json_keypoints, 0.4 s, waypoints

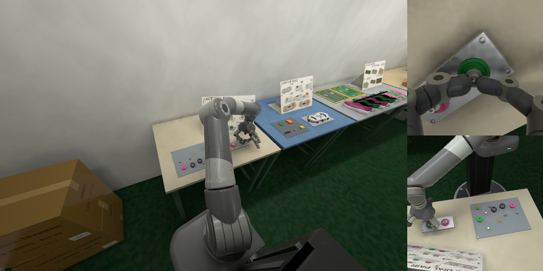R 466 -507 34, 0 0 -100, -79 -62 0, 5, tips 0 -17 158, 30 115 165, 0 12 160, -30 114 165. Camera 10 114 777, 62 -37 -70, -52 -86 0
{"arm": {"points": [465.8, -506.5, 154.1, 475.7, -498.8, 34.1, 455.8, -514.4, 34.1], "thumb": [0.0, -16.7, 158.1], "index": [30.3, 114.7, 165.2], "middle": [0.0, 11.9, 160.2], "ring": [-30.3, 114.5, 164.9]}}

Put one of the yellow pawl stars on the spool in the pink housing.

{"arm": {"points": [465.9, -506.5, 154.1, 482.7, -493.3, 34.1, 448.9, -520.0, 34.2], "thumb": [0.0, -24.7, 158.1], "index": [30.3, 123.7, 158.3], "middle": [0.0, 21.9, 160.2], "ring": [-30.3, 123.5, 158.0]}}
